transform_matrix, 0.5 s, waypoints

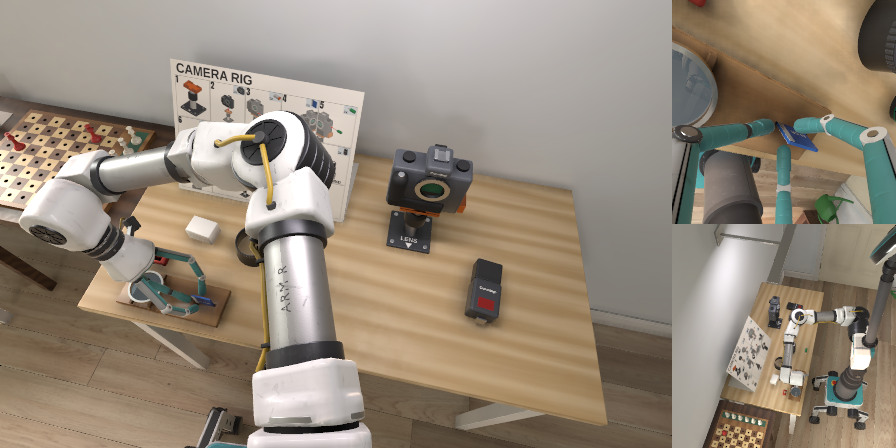R 387 97 34, -5 -42 -91, -10 -90 42, 24, tips 0 -18 199, 16 9 200, -16 9 200. Base. Camera 146 -201 767, 53 4 -85, 11 -99 2
matrix: 0.994 -0.096 -0.052 0.387 -0.109 -0.902 -0.418 0.097 -0.007 0.421 -0.907 0.034; gripper: 0.024; thumb: 0.000 -0.018 0.199; index: 0.016 0.009 0.200; middle: -0.016 0.009 0.200
base: 0.000 0.000 0.000

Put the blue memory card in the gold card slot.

matrix: 0.994 -0.096 -0.052 0.387 -0.109 -0.902 -0.418 0.096 -0.007 0.421 -0.907 0.033; gripper: 0.012; thumb: 0.000 -0.013 0.199; index: 0.011 0.006 0.200; middle: -0.011 0.006 0.200
